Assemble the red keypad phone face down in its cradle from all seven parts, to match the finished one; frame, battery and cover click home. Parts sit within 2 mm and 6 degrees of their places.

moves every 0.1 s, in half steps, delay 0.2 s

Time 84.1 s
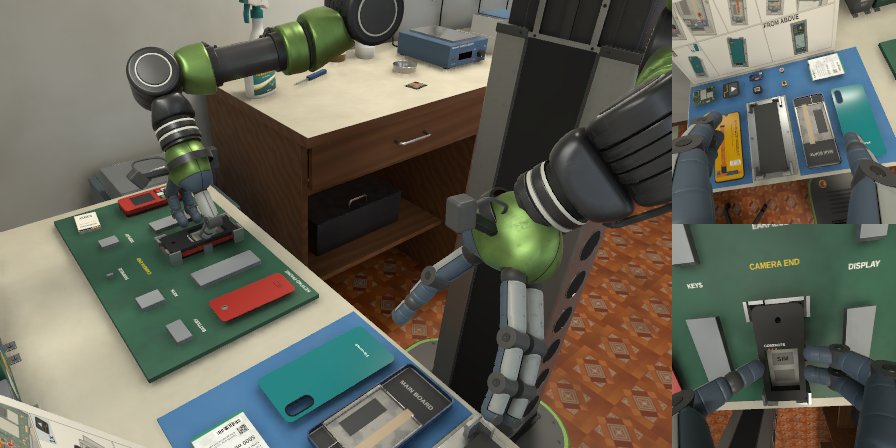C534 R450610414502600497437503578034t500474629i512525631m488525631e514534466 L529580327457582462459519589126t500575645i512426647m488426647e610534403

Rt500503500i500497500m500497500
Rt500502499i500498499m500498499
Rt500503499i500497499m500497499
Rt500501500i500499500m500499500
Rt500502500i500498500m500498500
Rt500499501i500500501m500500501
Rt500499501
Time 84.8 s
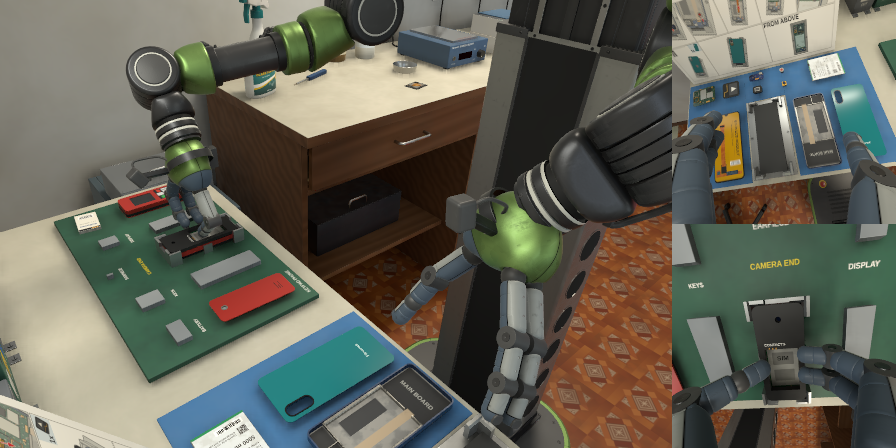C534 R450610414502600497437504578026t500478629i512521631m488521631e514534466 L529580327457582462459519589126t500575645i512426647m488426647e610534403

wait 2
R502502501
R502508501
R502512501
R503516499
R503518499
R503524499
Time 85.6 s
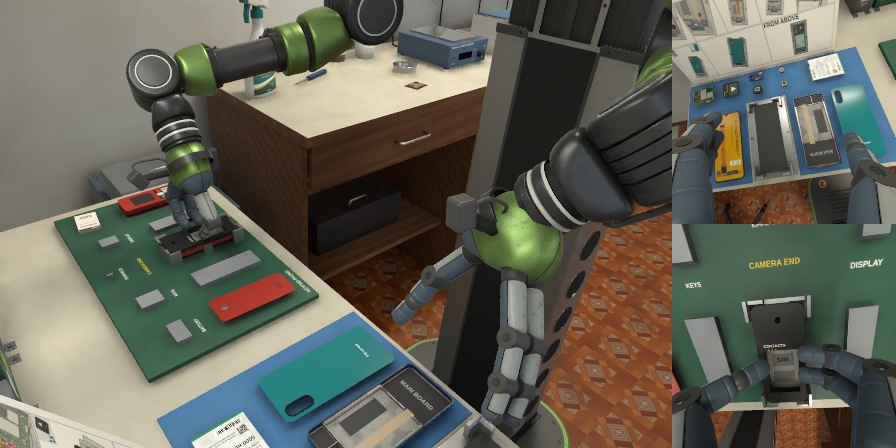C534 R450611414502600497437504578026t500478629i512521630m488521630e514534466 L530580327457582462459519589126t500575645i512426647m488426647e610534403

R502526501m500500501
Ri500500501
Rt500500501m500500501
Rt500502500i500498500m500498500
hold
hold
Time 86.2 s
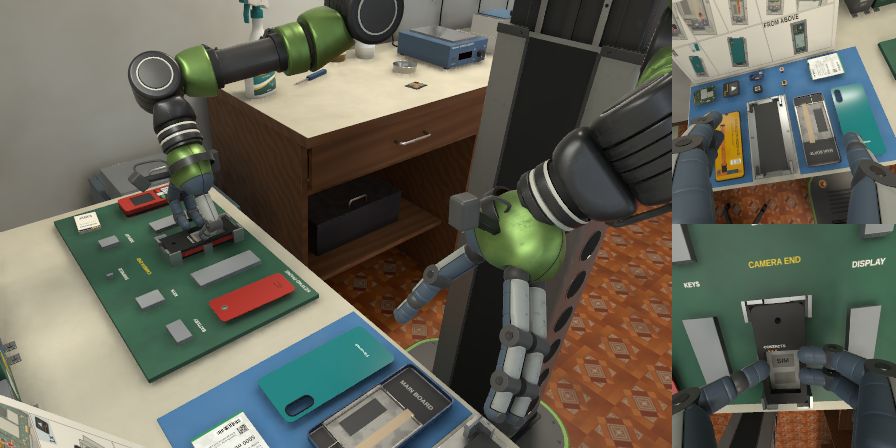C534 R450612414502600497437503578026t500478627i512521629m488521629e513534465 L530580327457582462459519589126t500575645i512426647m488426647e610534403

hold
R500492500i500499501
R500480500501502498500t500500502i500500502m500500502
R496464502501506498500t500498502i500502502m500502502
R491454504500512500500t500497501i500503501m500503501
R479462509500524500500t500497501
R468476511500536500500
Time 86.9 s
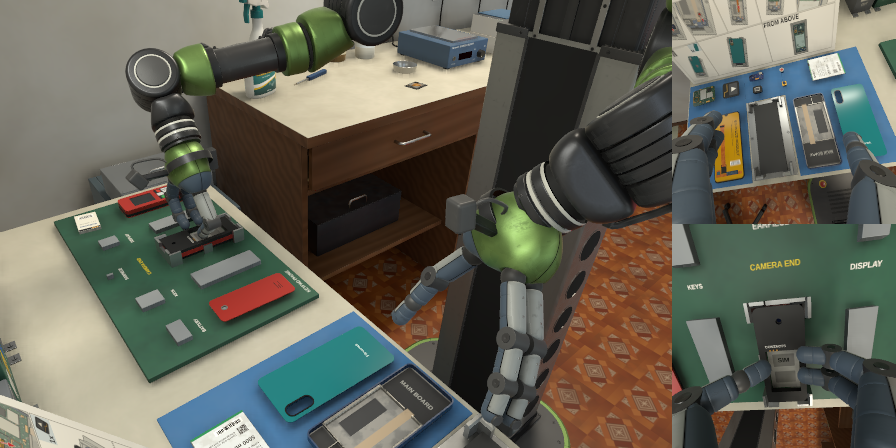C534 R450609414502600497438504579026t500478629i512521630m488521630e514535466 L529581327457582462459519589126t500575645i512426647m488426647e610534403

R457490514500544500500
R450498515500550500500
R447500515502550501500
R448500514502552501500
R448498514502552501500
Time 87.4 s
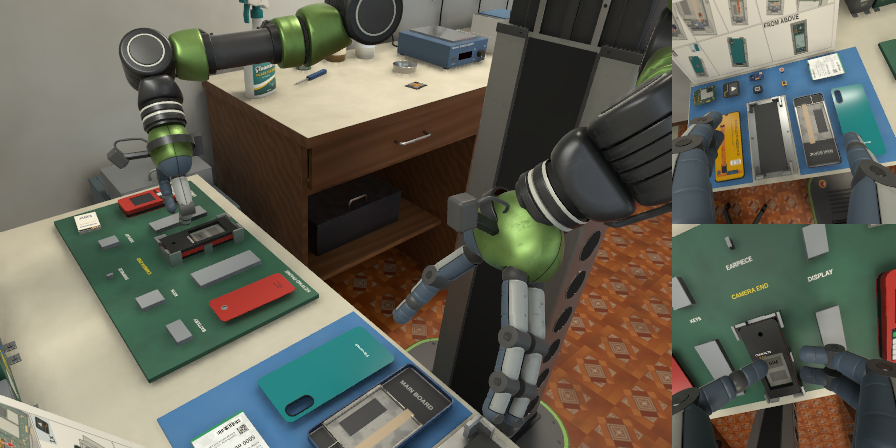C534 R442605416502600497462504592030t500476629i512523630m488523630e513534466 L530580327457582462459519589126t500575645i512426647m488426647e610534403

R450498515500552500500
R450498515500552500500
R450498515499552502500
R450498515501550503500
R450498515502550501500
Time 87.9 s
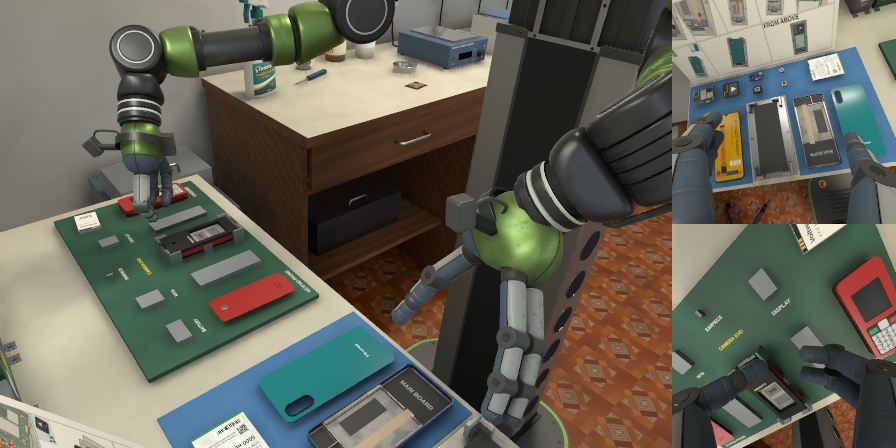C534 R431605419501600497497503600030t500476629i512523630m488523630e510534466 L529580327457582462459519589126t500575645i512426647m488426647e610534403

R450500515502550501500
R450500515500552500500
R450500515500552500500
R448498514499552502500
R448498514502552501500
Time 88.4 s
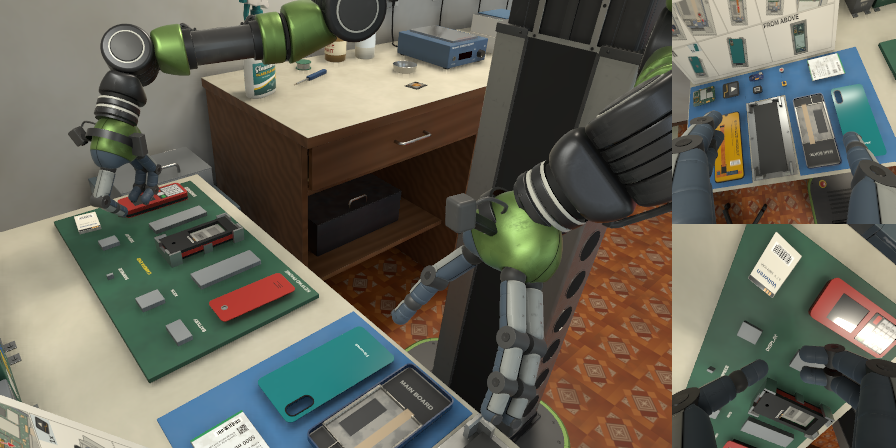C534 R420605422500600498533502594030t500476629i512523630m488523630e507533466 L529580327457582462459519589126t500575645i512426647m488426647e610534403

R450498515502552501500
R448496514502550501500
R450498515500550500500
R450498515500550500500
R453502514500550500500
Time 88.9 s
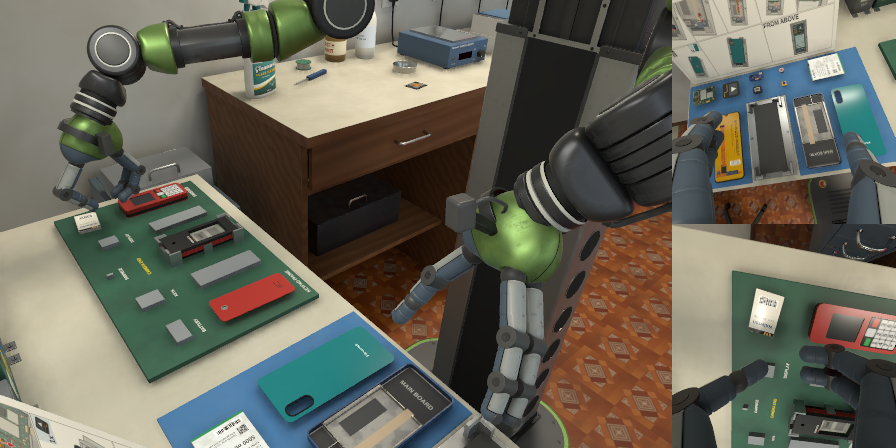C534 R409605425500600498565502576030t500476629i512523630m488523630e501531464 L529580327457582462459519589126t500575645i512426647m488426647e610534403

R461508512501540503500
R470514508501530503500
R484514504
R495508501500508500500
hold
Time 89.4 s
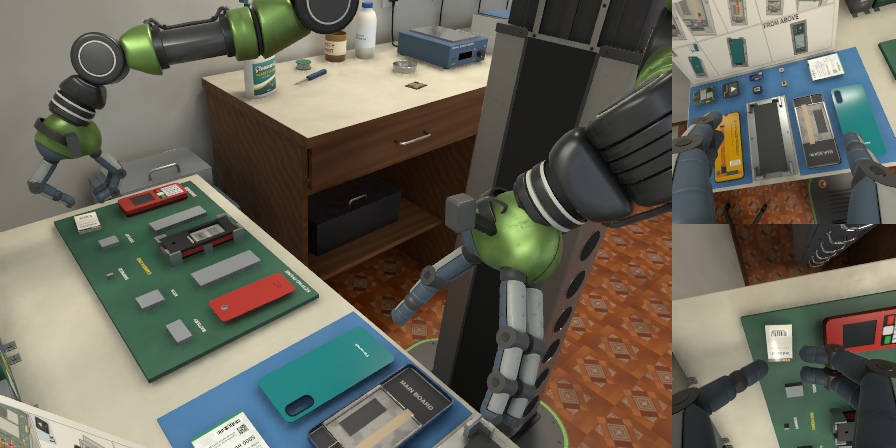C534 R401607427499600498584502554030t500476629i512523630m488523630e496529463 L529580327457582462459519589126t500575645i512426647m488426647e610534403

hold
hold
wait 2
R502510501
R503524499
R503536499
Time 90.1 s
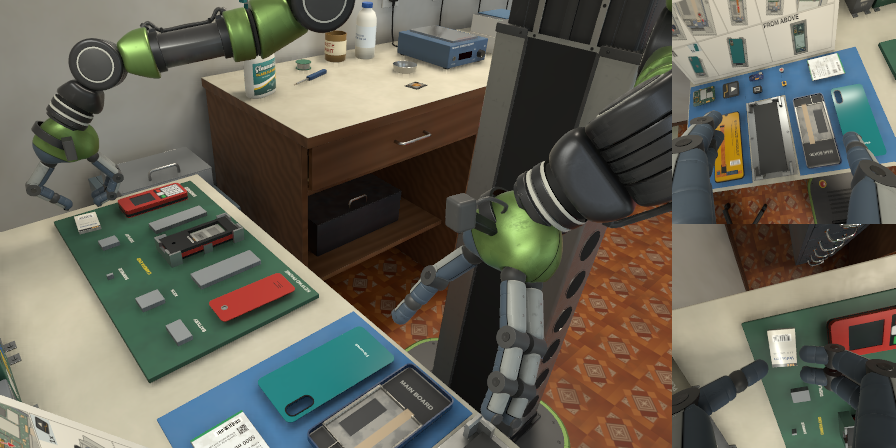C534 R400607427499600498585502552030t500476629i512523630m488523630e495529462 L529580327457582462459519589126t500575645i512426647m488426647e610534403

R503540499
R502532501
R502520501
R502510501
hold
